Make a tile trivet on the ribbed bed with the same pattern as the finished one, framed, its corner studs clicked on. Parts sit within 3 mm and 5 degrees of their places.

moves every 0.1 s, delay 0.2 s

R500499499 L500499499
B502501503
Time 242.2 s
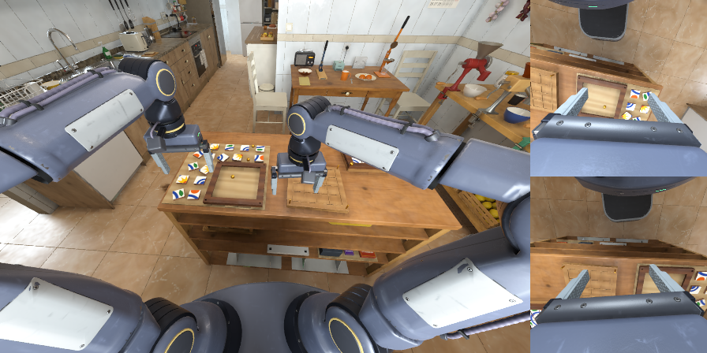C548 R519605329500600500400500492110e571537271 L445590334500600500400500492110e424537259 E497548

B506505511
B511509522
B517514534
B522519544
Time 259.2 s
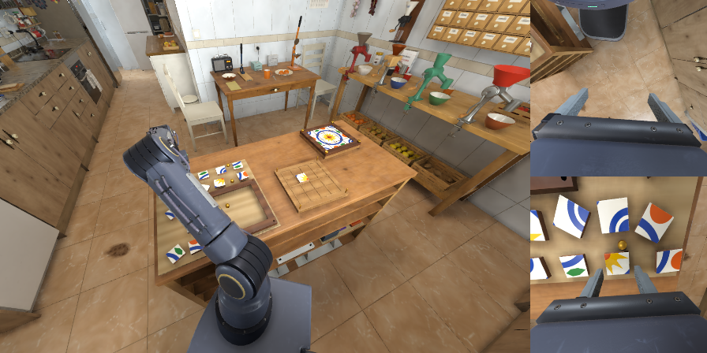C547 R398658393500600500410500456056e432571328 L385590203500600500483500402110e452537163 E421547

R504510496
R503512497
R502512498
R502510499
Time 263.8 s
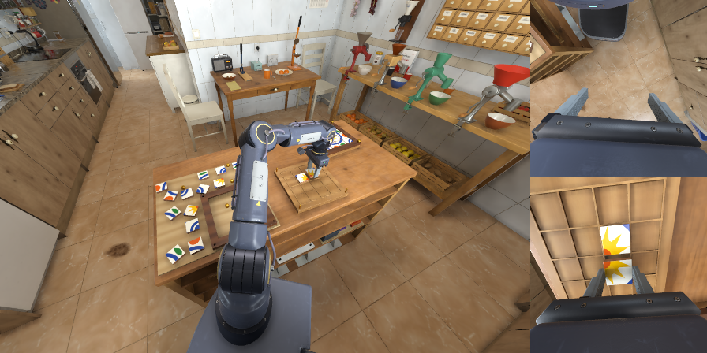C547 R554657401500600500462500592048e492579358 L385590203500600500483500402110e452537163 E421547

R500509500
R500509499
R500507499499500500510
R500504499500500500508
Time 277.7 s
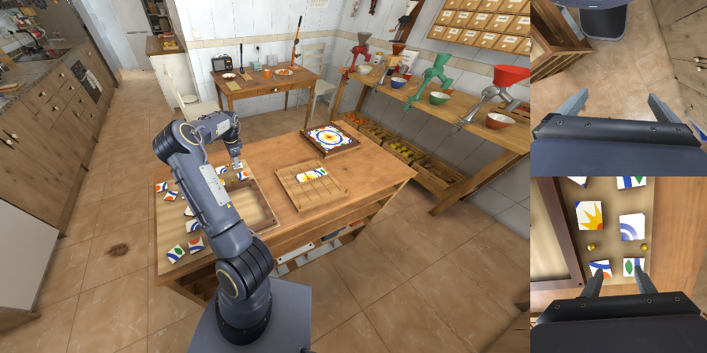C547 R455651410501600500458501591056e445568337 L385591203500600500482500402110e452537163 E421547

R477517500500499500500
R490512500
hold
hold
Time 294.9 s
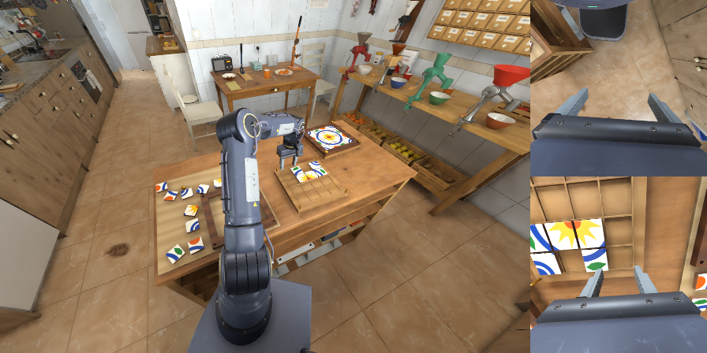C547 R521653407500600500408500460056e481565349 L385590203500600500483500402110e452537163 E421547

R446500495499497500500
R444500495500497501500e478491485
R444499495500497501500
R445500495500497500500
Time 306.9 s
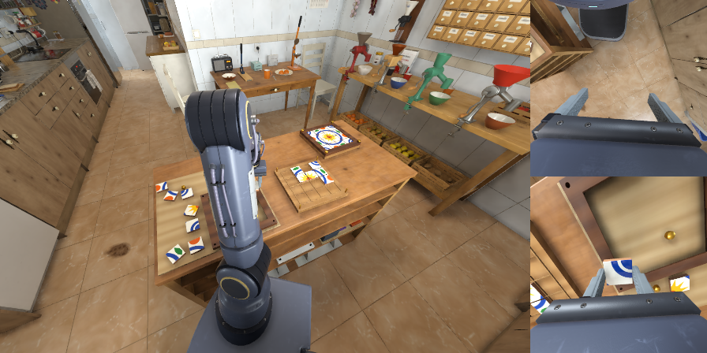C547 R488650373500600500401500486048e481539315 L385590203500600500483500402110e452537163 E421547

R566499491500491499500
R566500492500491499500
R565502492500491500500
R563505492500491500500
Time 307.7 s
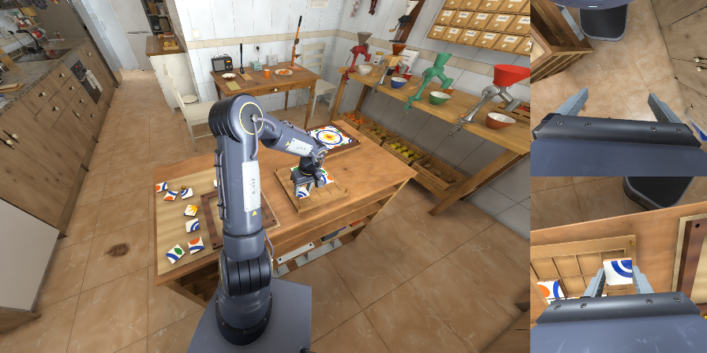C547 R538654367500600500407500462048e483549332 L385590203500600500483500402110e451537163 E421547

hold
hold
R500504499
R500509499
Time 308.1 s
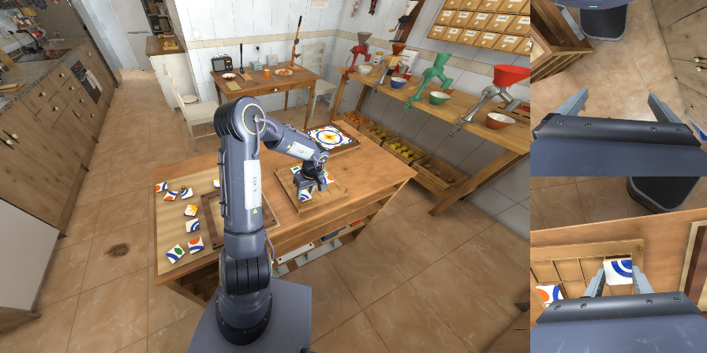C547 R540657367500600500408500461048e485552336 L385590203500600500483500402110e452537163 E421547

R500509499
R500507499500500500510
R500504499500500500508
hold
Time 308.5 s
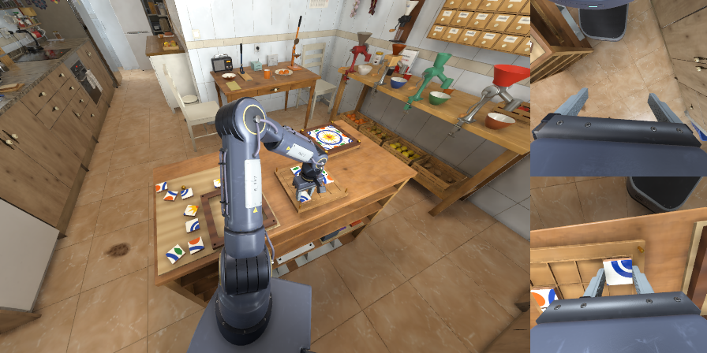C547 R539660367500600500408500461048e485553338 L385590203500600500483500402110e452537163 E421547

hold
hold
hold
hold
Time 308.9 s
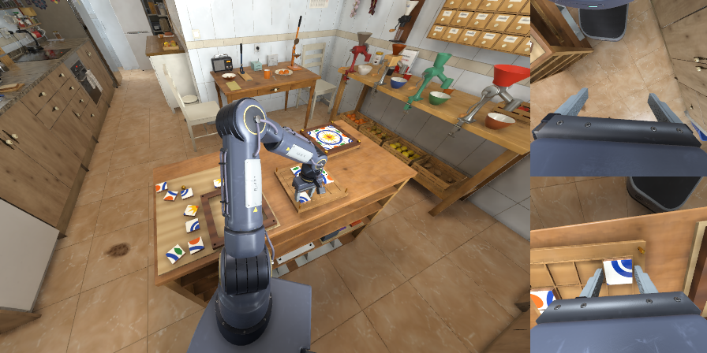C547 R539661367500600500408500461056e485554339 L385590203500600500483500402110e452537163 E421547

hold
R496482499
R487468498
R467473494
R447486491
R437496490500499500500
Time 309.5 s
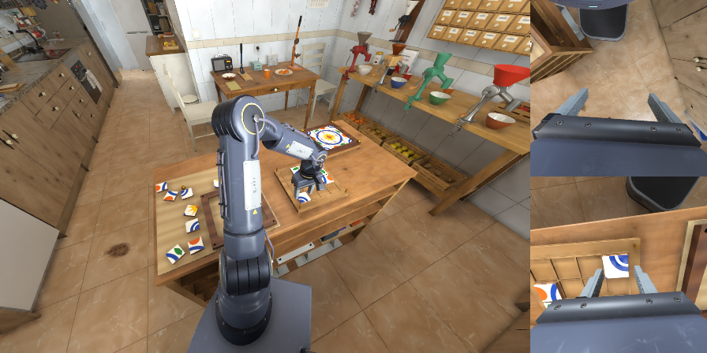C547 R537654367500600500408500461056e484549333 L385590203500600500483500402110e452537163 E421547

R434499489e538481449
R435500488e536490463
R438498488500500500500e524496478
R435499486e515500489
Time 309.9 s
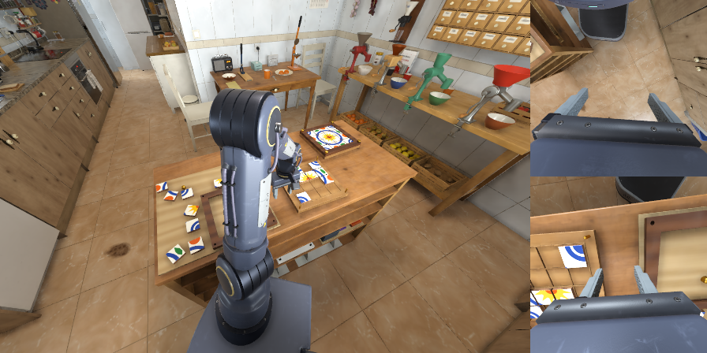C547 R512651363500600500409500459056e494537310 L385590203500600500483500402110e452537163 E421547

R436499484e507501496
R438500482e501501503
R436500480e496502508
R439500479499500500500
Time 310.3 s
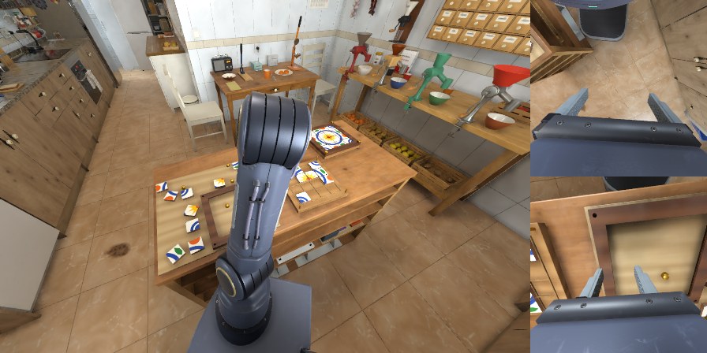C547 R485651357500600501409501459056e501537304 L385591203500600500483500402110e452537163 E421547

R440499478
R439499476
R440501475500500501500
R440504474
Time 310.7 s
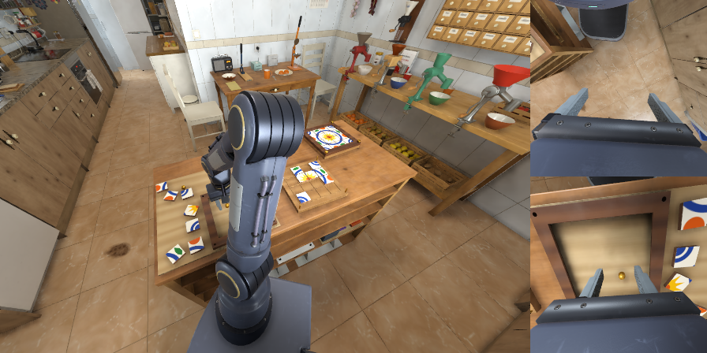C547 R458651347501600500409501459056e497537308 L385590203500600500483500402110e452537163 E421547

R444507475
R458513481499500501500
R474518488
R489513495
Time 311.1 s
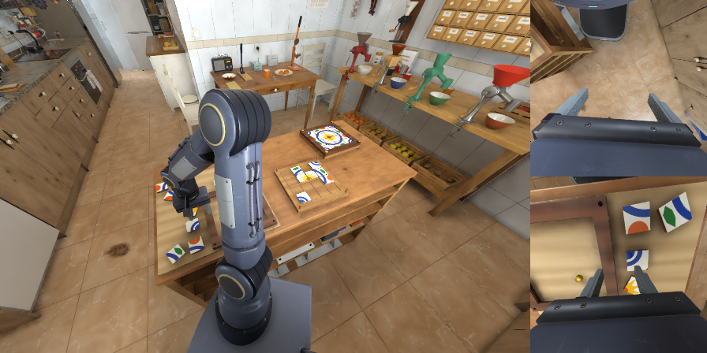C547 R433652336501600500409501458056e484539315 L385590203500600500483500402110e452537163 E421547

hold
R501500500
hold
R501501499
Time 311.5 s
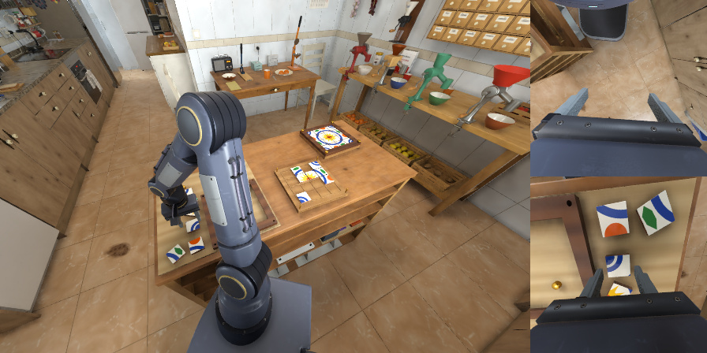C547 R426657333500600500409500458056e476541317 L385590203500600500483500402110e452537163 E421547

R501509500
R501518500
R502518500500499500500
R502511499
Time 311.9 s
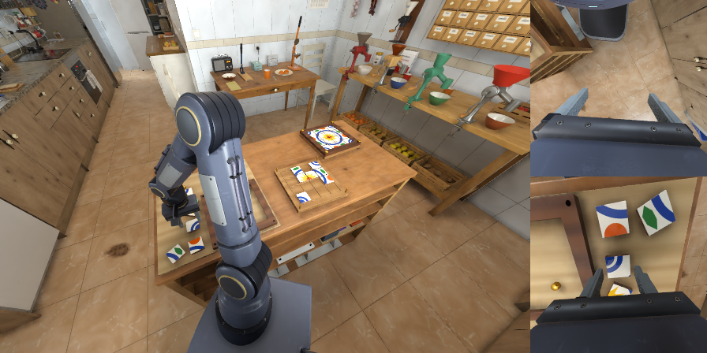C547 R426659333500600500409500458056e475541318 L385590203500600500483500402110e452537163 E421547

hold
R500500500
R500499500
R501500500501500500483
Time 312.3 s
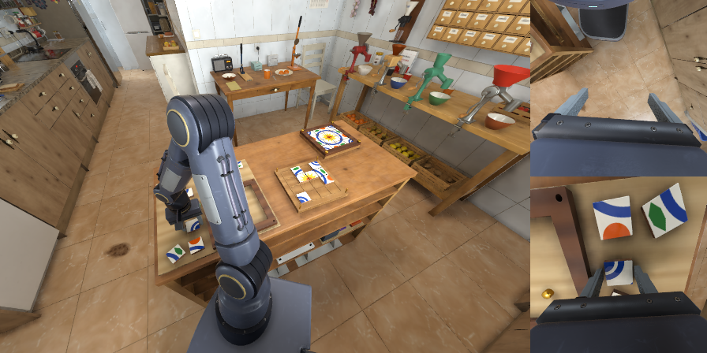C547 R426665333500600499409500458056e471543320 L385590203500600500483500402110e452537163 E421547

hold
hold
hold
hold
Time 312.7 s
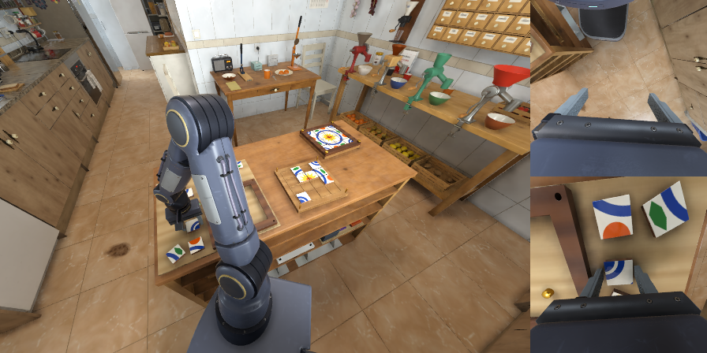C547 R426665333500600500409500458056e470543320 L385590203500600500483500402110e452537163 E421547

hold
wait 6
R502482500
R506465502
R521460507
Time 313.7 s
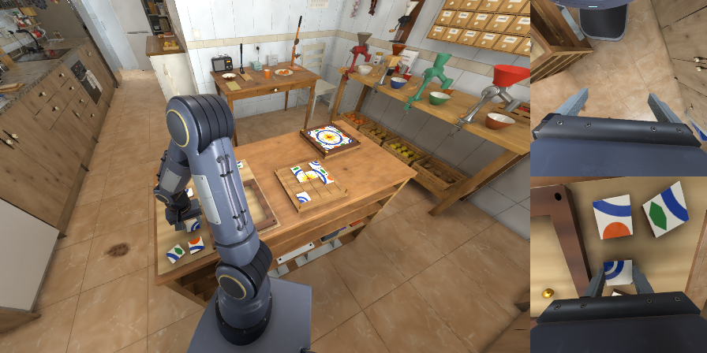C547 R426664333500600500409500458048e470543319 L385590203500600500483500402110e452537163 E421547

R538464514
R550479519499501500500
R555493521
R559499522
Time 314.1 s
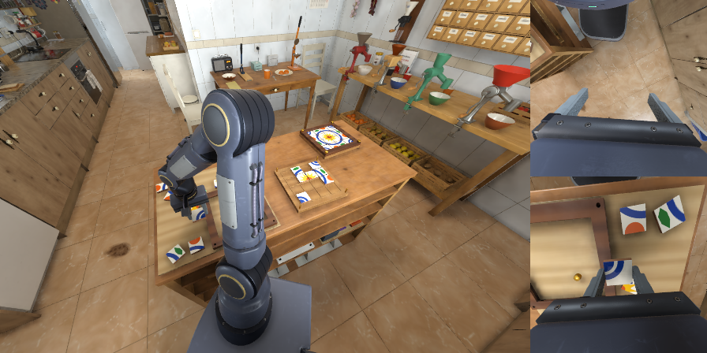C547 R437649338499600500409500458048e488538313 L385590203500600500483500402110e452537163 E421547

R558499521
R560500522501501499500
R559500521
R559500521
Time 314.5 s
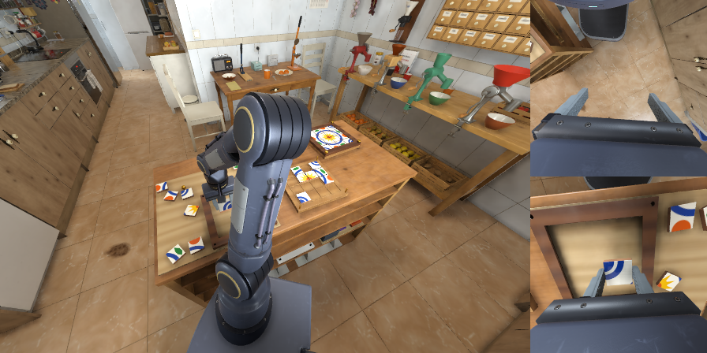C547 R461648348499600499409499458048e501537306 L385590203500600500483500402110e452537163 E421547

R560499521
R559500520500501500500
R561500520
R559500519
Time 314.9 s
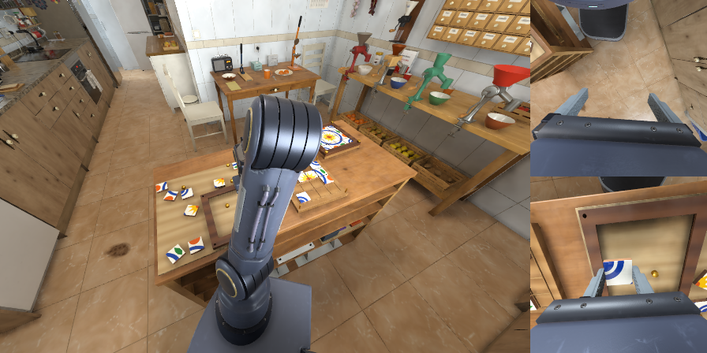C547 R486648357499600500409499459048e504537302 L385590203500600500483500402110e452537163 E421547

R559500518
R558499516500500499500
R559499516
R560499517501500499500
